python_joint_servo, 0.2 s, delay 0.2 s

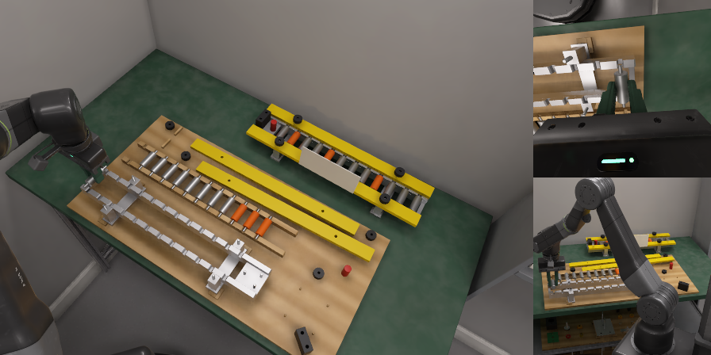R joints 0 43 85 0 52 48, 570 -64 87, 0 0 -100, 74 67 0, 18. Torso joints 445. Base. Camera -32 -258 905, 51 -21 -84, -28 -96 6
arm.servo_j([-0.004, 0.752, 1.488, -0.003, 0.903, 0.844])
arm.gripper.move(0.018)
torso.move(0.445)
base.move(0.000, 0.000, 0.000)

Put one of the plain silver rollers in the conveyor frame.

arm.servo_j([-0.004, 0.787, 1.497, -0.003, 0.859, 0.844])
arm.gripper.move(0.000)
